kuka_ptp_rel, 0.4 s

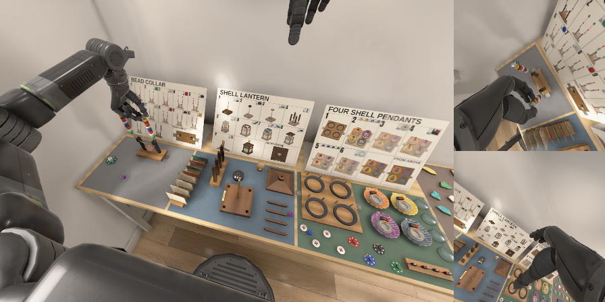R joints 128 14 -78 83 -91 102 -112, 438 0 578, 0 0 -100, 100 0 0, 96, tips 15 -12 123, 21 106 124, 4 106 125, -13 107 122, -28 104 102. L joints 85 63 -76 74 78 -100 105, 493 473 255, 6 -50 -86, 10 -86 50, 16, tips 15 -31 124, 24 -62 125, 6 -63 125, -10 -41 61, -22 -40 56. Torso joints 348. Base. Head 15 49. Camera 72 23 656, 63 17 -76, 25 -97 0

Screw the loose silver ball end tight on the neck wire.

R: PTP_REL {A1 0.11, A2 -0.09, A3 0.04, A4 -0.22, A5 0.03, A6 0.07, A7 -0.12}
L: PTP_REL {A1 0.00, A2 -0.08, A3 0.21, A4 1.57, A5 2.61, A6 -3.53, A7 31.98}
L: GRIP(15.9)
L: SET_ring({ring_x 0.1, ring_y -0.1, ring_z 1.5})
L: SET_little({little_x 0.1, little_y 0.5, little_z 2.0})
SET_torso({t1 -1.0})
